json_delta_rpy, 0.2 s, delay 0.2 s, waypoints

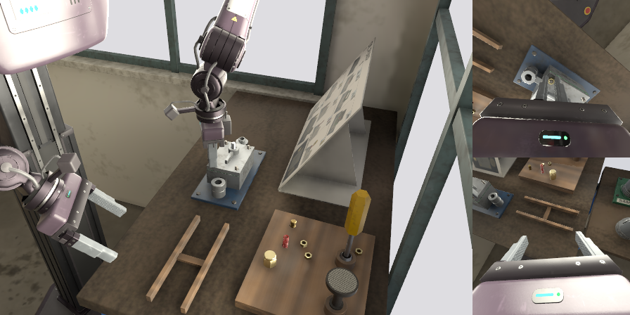R 328 -111 937, 52 44 -73, 64 -77 0, 98. L 306 205 895, 0 0 -100, -69 72 0, 12. Base. Camera 788 -380 1463, -46 66 -60, 82 58 0

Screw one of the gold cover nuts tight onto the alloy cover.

{"right": {"position": {"x": 0.3, "y": -0.5, "z": 0.2}}, "left": {"position": {"x": 0.2, "y": -0.5, "z": 0.5}, "rotation": {"roll": -0.1, "pitch": 0.1, "yaw": 0.5}, "grip": 0.18}}
